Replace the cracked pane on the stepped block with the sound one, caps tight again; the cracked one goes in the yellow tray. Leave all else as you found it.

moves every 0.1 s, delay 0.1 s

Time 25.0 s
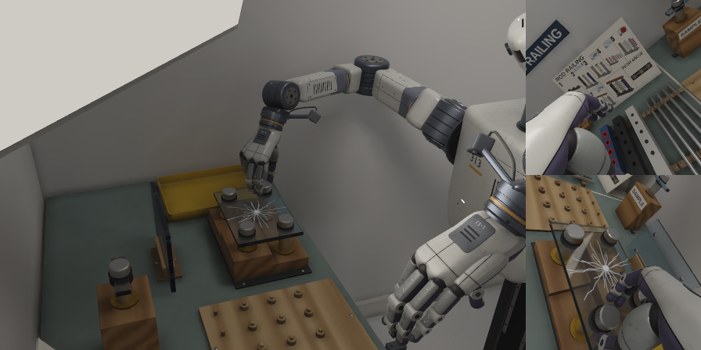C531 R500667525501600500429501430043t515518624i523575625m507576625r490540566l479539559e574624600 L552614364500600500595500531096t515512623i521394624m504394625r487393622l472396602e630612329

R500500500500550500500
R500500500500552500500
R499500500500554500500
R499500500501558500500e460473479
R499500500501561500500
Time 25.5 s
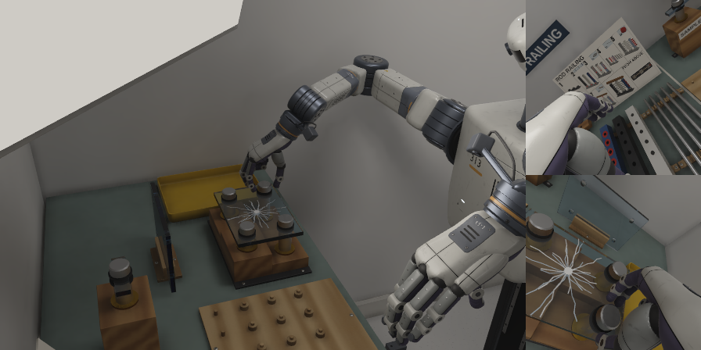C531 R500667525501600499400501499043t515518624i523575625m507576625r490540566l479539559e566620596 L552614364500600500595500531096t515512623i521394624m504394625r487393622l472396602e630612329

R499499500501563500500
R499500500501563499500e448468456
R499500500501564499500
R499500500502564499500t500502500i500499500m500499500e459479456
R500501500501563499500t500508500i500492500m500492500e467481457
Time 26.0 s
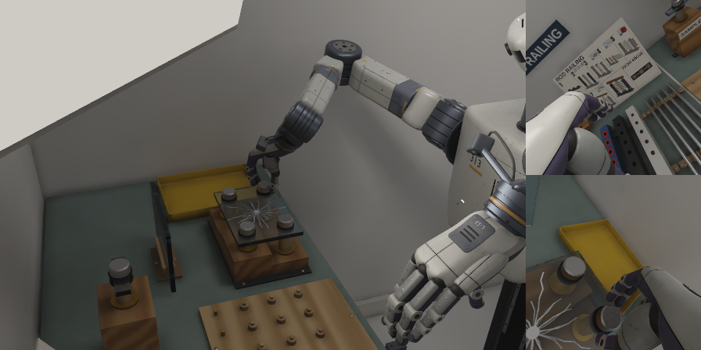C531 R499667525500600499457501590042t515518624i523575625m507576625r490540566l479539559e543606577 L552614364500600500595500531096t515512623i521394624m504394625r487393622l472396602e630612329

R501501500501563499500t501506499i500497499m500497499e475480462
R501499500501549499500t500505500i500495500m500495500e485481472
R500499500501527499500t500504500i500495500m500495500
Rt500503500i500497500m500496500
Rt500499500i500496500m499500500
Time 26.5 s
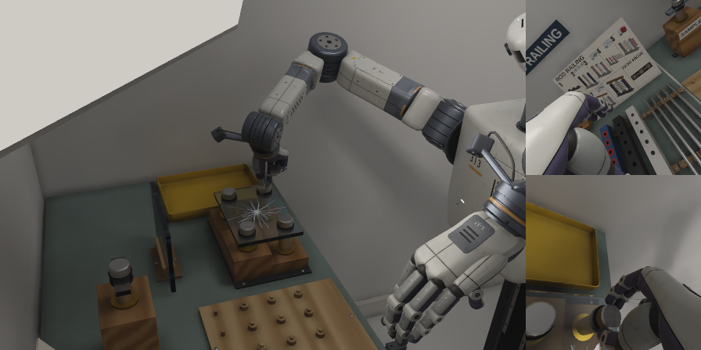C531 R499667525500600500521500598029t515524625i524568625m507569626r490540566l479539559e537600566 L552614364500600500595500531096t515512623i521394624m504394625r487393622l472396602e630612329

Rt501506499i500498500m499497499
R500500500499494500500t502514497i499496499m500495498r500500497l500501498
R500500500499474500500l501500497
R500500500499453500500t501513497i499494498m500493498r500500497e516499521
R500499500500441500500r500500497l501500497
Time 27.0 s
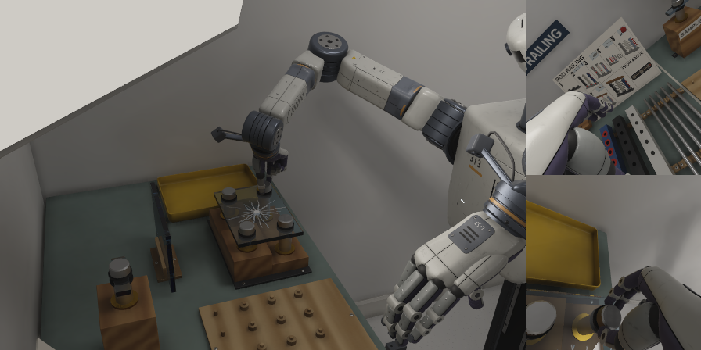C531 R499667525501600499491501600027t516526624i523567625m506568625r490540563l479539557e539600570 L552614364500600500595500531096t515512623i521394624m504394625r487393622l472396602e630612329

R500499501500438501500r500500497
R500500500500437501500t500514496l500500498
R500500500500437500500t500515496i500494499r500500497l500500498
R500500500500437500500t500517495i500493498m500493497l500500498e548542545
R500499501499438500500t500518495m500492497r500501497l500501498
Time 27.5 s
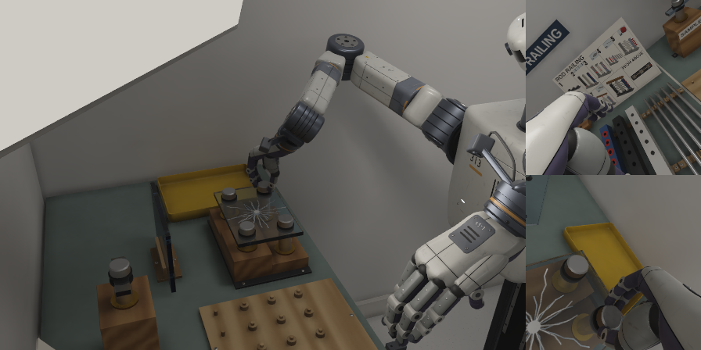C531 R500667525501600500410501543026t515526624i524567625m506568625r491540559l479539553e557611590 L552614364500600500595500530096t515512623i521394624m504394625r487393622l472396602e630612329

R500500501499441501500
R499499501499444501500l500501499
R499499500500446501500r499501499l500501499
R499499500499448500500
R499499500499450500500
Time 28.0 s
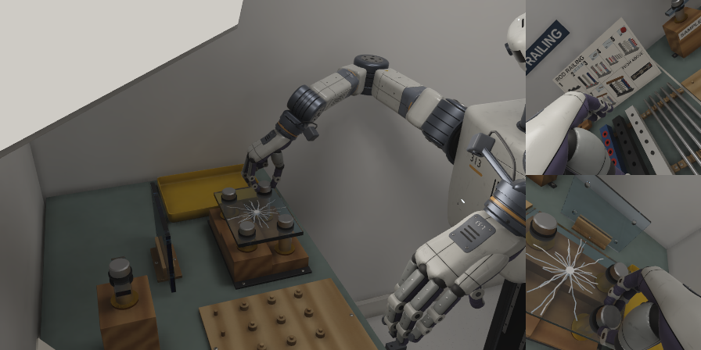C531 R500667525500600501408501461026t516526624i524566625m506567625r490541557l479541552e574624600 L552614364500600500595500531096t515512623i521394624m504394625r487393622l472396602e630612329

R499499500499450500500r500502499l500501499
R499499500499449500500
R498499500499447499500
R498499500500445499500
R499500500500442499500
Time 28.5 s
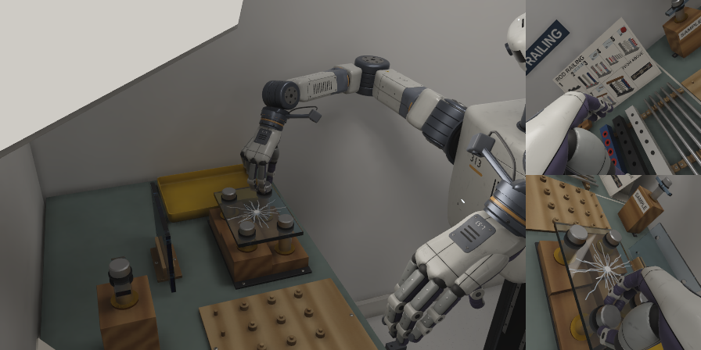C531 R500667525500600500468500405026t516526624i524567625m506567625r490543556l478542551e568621597 L552614364500600500595500531096t515512623i521394624m504394625r487393622l472396602e630612329

R499499499500439499500i498491498m500492498e455480473
R499499499499437499500
R499499499500437499500e451482462
R499499499500436499500
R499499499501436499500t498516496m500491497e458485458
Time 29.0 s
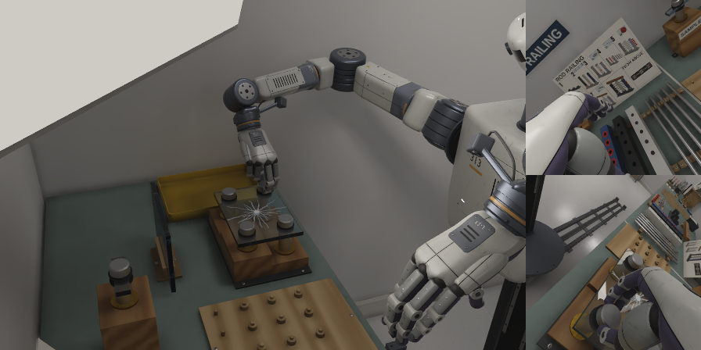C531 R500667525499600500570501429026t517527624i524568625m506568625r490543556l478542550e548613583 L552614364500600500595500531096t515512623i521394624m504394625r487393622l472396602e630612329

R499500499501436498500e465484459
R500499499501437499500
R500499499501437499500
R500499499501437499500t499515496i499492498e484490475
R500499499502450499500t500507498i499496499m500496499
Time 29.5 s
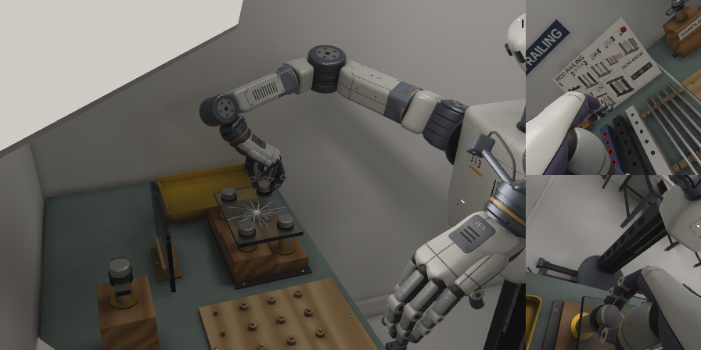C531 R499667525499600499599501514026t515527624i524567625m506568625r490543556l478542550e535608568 L552614364500600500595500531096t515512623i521394624m504394625r487393622l472396602e630612329

R500499499502471499500t501500500i500501500m500501500e495490489
R500500499501504500500t501498500i500503500m500502500
R500500500500534500500t500496500i500505500m500505500e504500506
R500500500500555500500t499492500i500508500m500507500r500499502l500499502
R500499501500562500500r500499504l500499503
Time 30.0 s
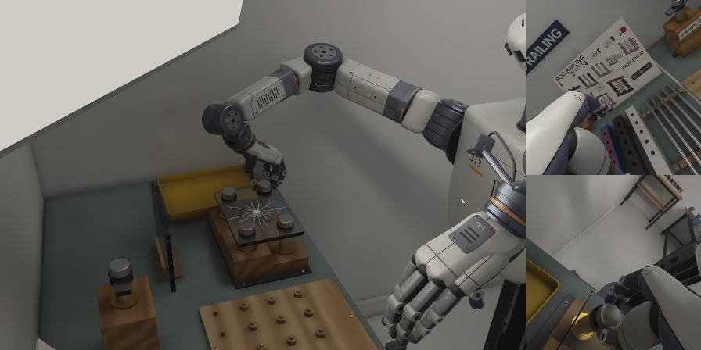C531 R499667525500600500598500522033t516523624i524571625m506572625r490543556l478542551e536607568 L552614364500600500595500531096t515512623i521394624m504394625r487393622l472396602e630612329

R500500500500563500500t500496500i500503500m500503500r500497505l501498506e522508530
R500500500500563500500t500499500r500499506l500499504
R501500500499563500500e533509537
R501499500499563500500r500500504l500500502
R501500501499563500500
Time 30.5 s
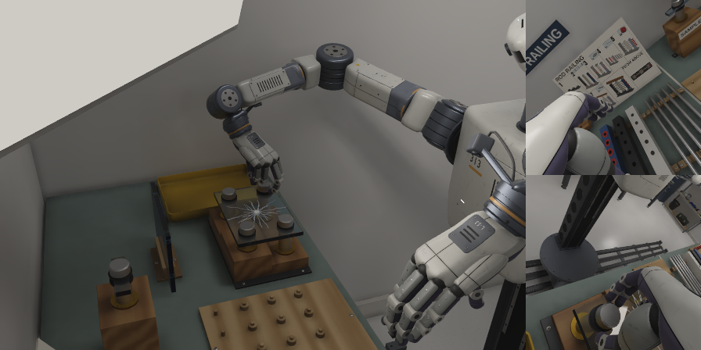C531 R499667525500600501568500426043t515518624i524576625m506576626r490541563l478540556e549612584 L552614364500600500595500531096t515512623i521394624m504394625r487393622l472396602e630612329

R501500500500562500500r500500502
R501500500500561500500l500500502
R500499499500560501500r500500501
R500499499499557501500
R500499499499554501500l501500501
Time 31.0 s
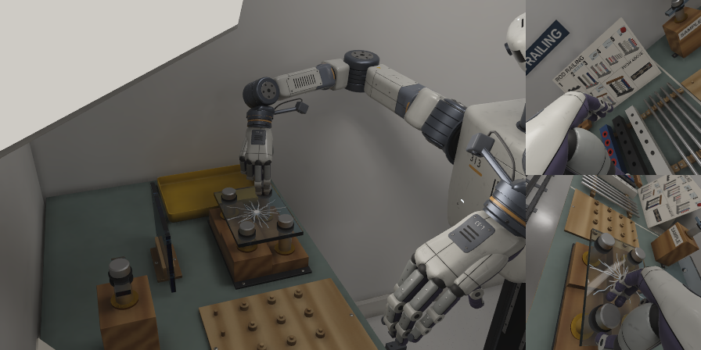C531 R499667525501600501473501404043t515518624i524576625m506576626r490540566l478540559e569621598 L552614364500600500595500531096t515512623i521394624m504394625r487393622l472396602e630612329

R501499499499551500500l501499501
R500500499500550500500
R500500500500551500500
R499500500500552500500
R500500500500554500500
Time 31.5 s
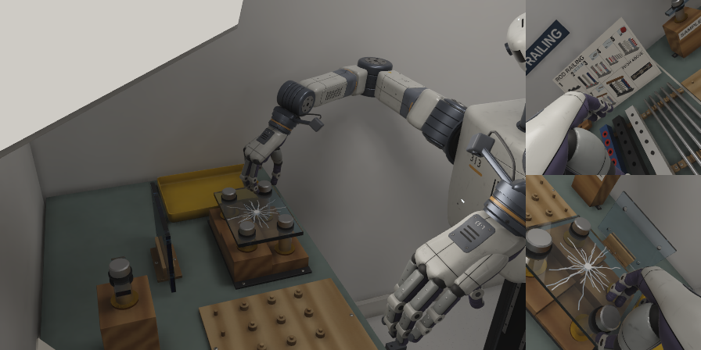C531 R500667525501600500407501464043t515518624i524576625m506576626r490540566l479539560e573624600 L552614364500600500595500531096t515512623i521394624m504394625r487393622l472396602e630612329

R499500500501555500500e466479483
R499500500501559500500
R498499500501561500500e449464466
R500501500501563499500
R500500500501563499500e450467453
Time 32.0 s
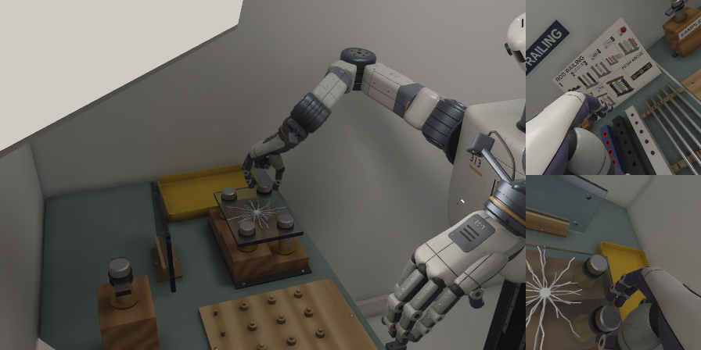C531 R499667525500600499412501547043t515518624i524576625m506576626r490540566l479539560e554611588 L552614364500600500595500531096t515512623i521394624m504394625r487393622l472396602e630612329

R500500500501564499500
R499500500501564499500t500507500i500493500m500492500e463483457
R500501501501564498500t500503500i500499500m500499500e470484459
R500500500501559498500t500508499i499496500m500496499r500500499l500501498e478483465
R500498500501538499500t500505500i500495500m500494500r499500500l500500499
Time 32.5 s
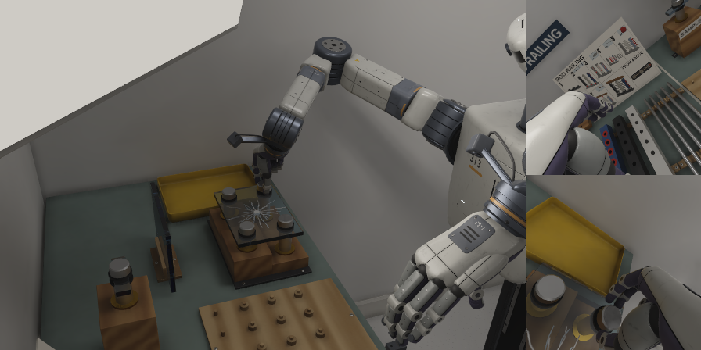C531 R499667525500600499506501600035t515522624i524573625m506573625r490540566l479539560e538602569 L552614364500600500595500531096t515512623i521394624m504394625r487393622l472396602e630612329

R501499500501517500500t500504500i500495500m500495500r499500500
Rt500498500i500495500m500495500r500500501l500500501
Rt500504499i500499500m500498499
Rt501511497i499497499m500496498r500500498l500500498
R500500500500485500500t501514497i499496499m500496498r500500497l501500497
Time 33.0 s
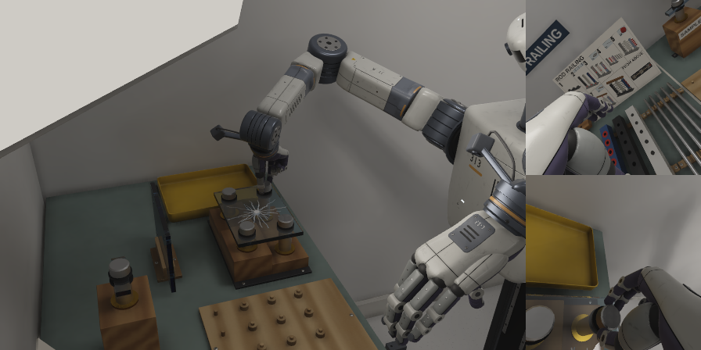C531 R500667525500600500521500598029t515524624i524568626m506568625r490540566l478539560e537601567 L552614364500600500595500531096t515512623i521394624m504394625r487393622l472396602e630612329

R500500500499463500500e512498515
R500499500499445500500i499495499m500495499r500500497l501501497
R500499501500438500500r500500497
R500500501500438500500t500512497m500494498l501500498e534512541
R500500500500437500500t500515497i500494499r500500497l500500498
